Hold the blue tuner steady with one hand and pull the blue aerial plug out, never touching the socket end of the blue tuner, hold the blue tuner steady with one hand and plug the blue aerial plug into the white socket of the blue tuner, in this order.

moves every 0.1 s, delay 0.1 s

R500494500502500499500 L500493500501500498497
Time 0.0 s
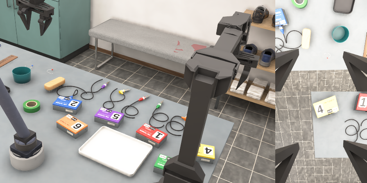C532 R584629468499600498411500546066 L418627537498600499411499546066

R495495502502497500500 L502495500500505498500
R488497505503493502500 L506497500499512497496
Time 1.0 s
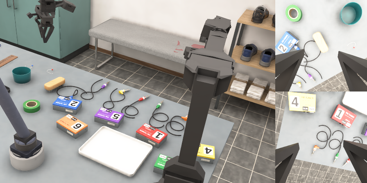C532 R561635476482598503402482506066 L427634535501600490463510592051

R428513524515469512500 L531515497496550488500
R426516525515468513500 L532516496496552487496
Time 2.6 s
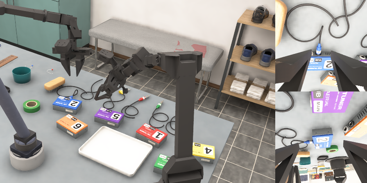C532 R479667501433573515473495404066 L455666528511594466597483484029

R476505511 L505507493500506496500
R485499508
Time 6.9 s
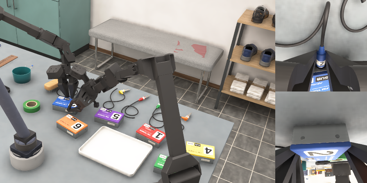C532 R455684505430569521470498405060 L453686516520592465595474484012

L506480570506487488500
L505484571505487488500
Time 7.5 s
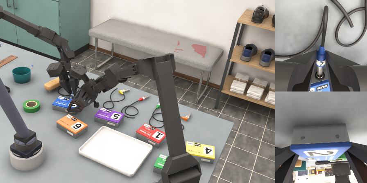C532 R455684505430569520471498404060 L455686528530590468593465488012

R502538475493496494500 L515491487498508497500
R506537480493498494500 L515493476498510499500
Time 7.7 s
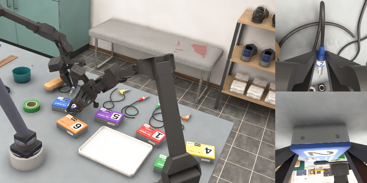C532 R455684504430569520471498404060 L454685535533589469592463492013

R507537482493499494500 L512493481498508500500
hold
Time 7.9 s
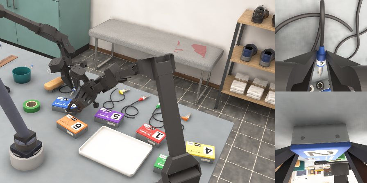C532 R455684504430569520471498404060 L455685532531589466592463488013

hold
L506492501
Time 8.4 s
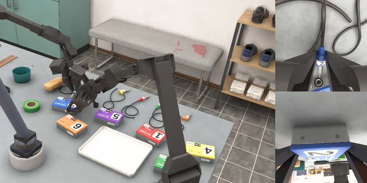C532 R455684504430569520471498404060 L456685529528589464592465485012

R510532489 L492482499501500502500
L487483497501500504500
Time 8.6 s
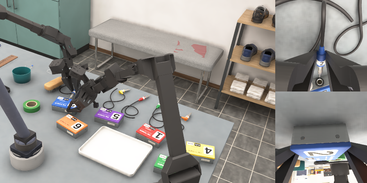C532 R455684504430569520471498404060 L455685529526589464593467485012

L486484496502500504500
L487486496502500503500
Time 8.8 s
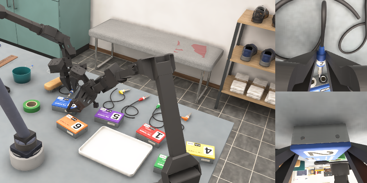C532 R455684504430569520471498404060 L453685529524590464594470485012

L493486496502500501500
L497486496
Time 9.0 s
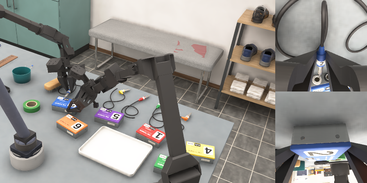C532 R455684504430569520471498404060 L450685528520591464595473485012

L501486497501500498500
hold
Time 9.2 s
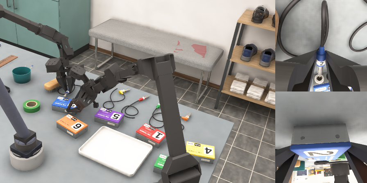C532 R455684504430569520471498404060 L449685528519591464595474485012

hold
L503492496500501498500
L503497492
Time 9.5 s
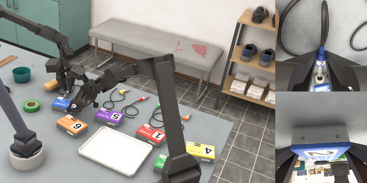C532 R455684504430569520471498404060 L449685528519591464595474485012

L503494488
L503488486501501497500
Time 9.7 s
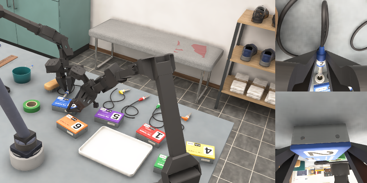C532 R455684504430569520471498404060 L449686526519591464595474485012

L503485486
R511532489495500495500 L502486484
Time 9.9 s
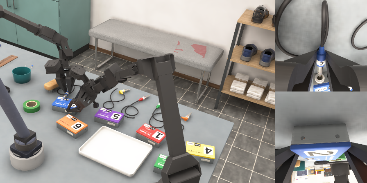C532 R455684504430569520471498404060 L449686526519591464595474485012

R513531492495501495500 L504490484499503497500
R515531495495502495500 L505494486498504498500
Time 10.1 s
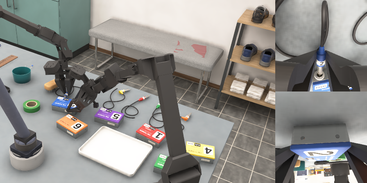C532 R455684504430569520471498404060 L449686523518591464595474484012

R518530499495503495500 L502497486497502499500
R522529502495505495500 L499498483496500501500
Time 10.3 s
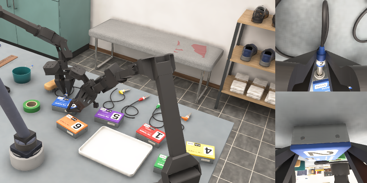C532 R455684504430569520471498404060 L449686523519591463595474483012

R525528507495506495500 L498494479497500501500
R528528510496508495500 L498490474499501500500
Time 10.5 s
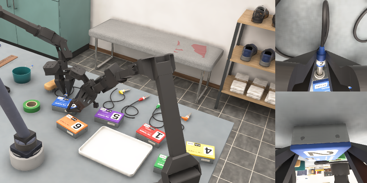C532 R455684504430569520471498404060 L449686522519591463595474484012

R531527514496509495500 L502486470501504499500
R533526516496510495500 L505485468502507498500
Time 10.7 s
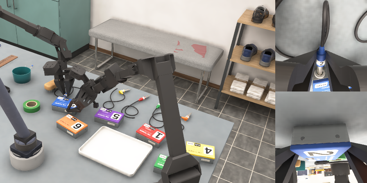C532 R455684504430569520470498405060 L448686522519591463596474486012

R535526518 L505491466500510499500
R536526520497511495500 L504496466497511500500
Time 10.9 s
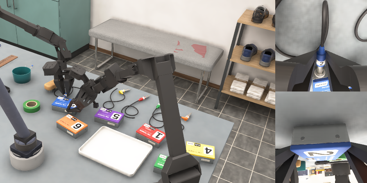C532 R455684504430569520469497405060 L448686521518592465595475483012

R537525520 L502495470496508500500
L501492471496505500500
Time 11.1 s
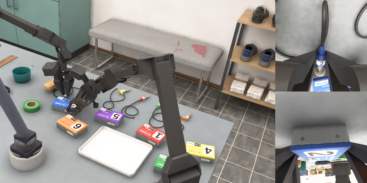C532 R455684504430569520469497405060 L448686521518592464595475482012

L500491471496504500500
hold
hold
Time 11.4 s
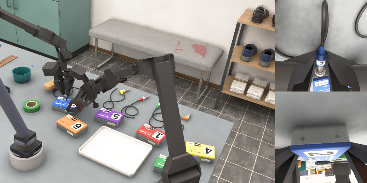C532 R455684504430569520469497405060 L448686521518592464595475482012

R541524524497512496500 L498491463496507498500
R545524528498514496500 L497492455495509496500
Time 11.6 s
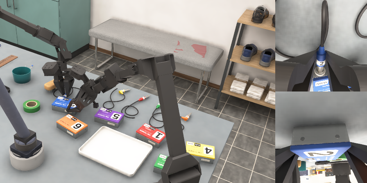C532 R455684504430569520469497405060 L448686521518591464595475483012

R547523531498515496500 L496492450494511493500
R549522533 L495493447494511492500
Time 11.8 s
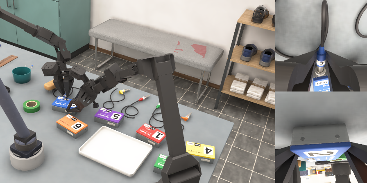C532 R455684504430569521469497405060 L448686521519591464595473483012

R550522533 L495493446493511492500
L495494446493510493500
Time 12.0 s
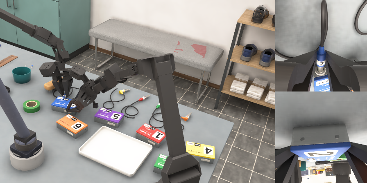C532 R455684504430568521469497405060 L448686520524590463593468482012

L495494445494510495500
L495494443
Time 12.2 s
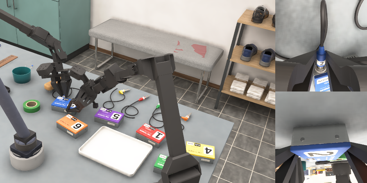C532 R455684504430569521469497405060 L447686519528588462591463482012

L495494443
L495494443
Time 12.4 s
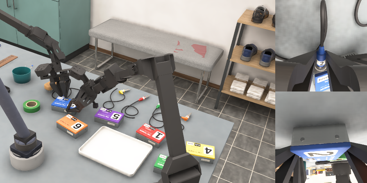C532 R455684504430569521469497405060 L447686518530587461590461483012

L495494444
R548523532 L496494448
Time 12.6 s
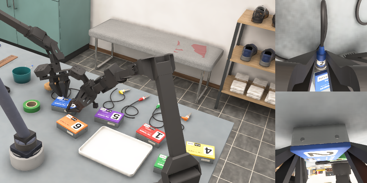C532 R455684504430569521469497405060 L447686517531587461590460484012

R538525520498509495500 L501493464498508500500
R525527506497504495500 L507491483499505498500
R512526494497499495500 L510489500501501497500
R502523485497495495500 L511487512502498495500
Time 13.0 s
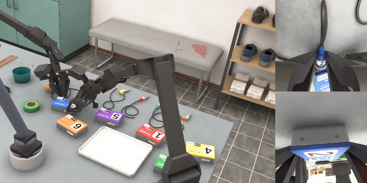C532 R455684504430569521469497405060 L447686517531587462590460484012

R502517490499496496500 L511488510
R504510497500498497500 L510489505501499496500
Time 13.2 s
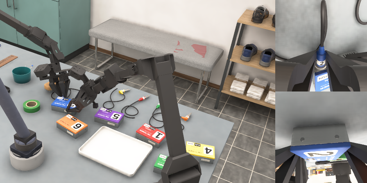C532 R455684504430569521469497405060 L447686517531587461590460484012

R505509498 L510489504
hold
L510489503
hold
R504507499 L510489503501499496516
R501497501502499499500
R498488503503500501510
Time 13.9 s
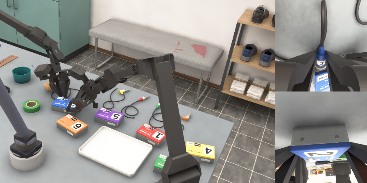C532 R455684504430569520469497405060 L447685517531587461590460484014

R497486504503500502500
hold
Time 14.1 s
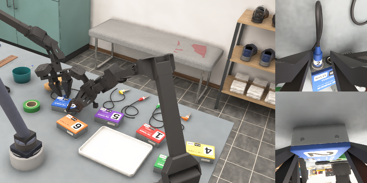C532 R455684504430569521469497405063 L448685517533586462590459484028

hold
R497485503 L505491503
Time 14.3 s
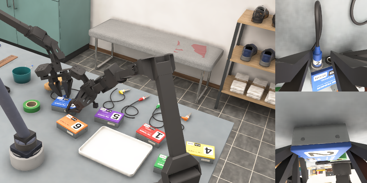C532 R455684504430569521469497405066 L448685517533586462590459484028

R500482502503500502500 L504485504
R503478502 L503478505502500497500
R508472500 L502470507
R513464501 L500462509503499496500
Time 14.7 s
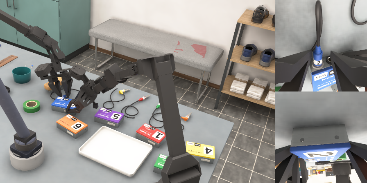C532 R455684504430569520469496405066 L447684517531587462590460484028

R520456501 L496456510505499496500
R524450500 L490453511506499496500
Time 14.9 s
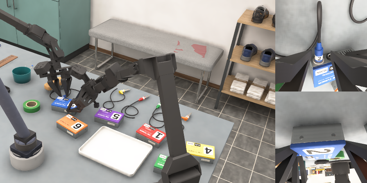C532 R456682503430569520470497405066 L447682518531587462590460483028

R525446498 L486452511508499496500
R524445498 L483454511509499496500
